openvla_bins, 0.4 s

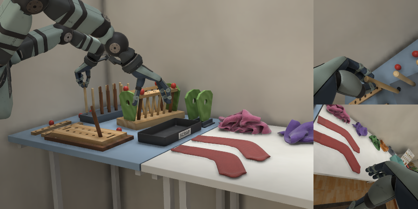R -18 -10 1361, 4 98 21, 96 -9 25, 81, tips 13 -10 103, 18 89 104, 3 90 105, -11 90 102. L -345 -92 2163, 4 98 21, 93 4 -37, 3, tips 12 -30 104, 20 -48 106, 5 -42 105, -9 -35 50. Base. Camera 531, -4 -98 -21

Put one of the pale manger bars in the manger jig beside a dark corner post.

128 128 128 128 128 128 255 128 128 128 128 128 128 128 128 128 128 128 128 136 121 68 134 120 121 0 128 127 128 128 129 128 128 129 128 128 127 127 128 128 128
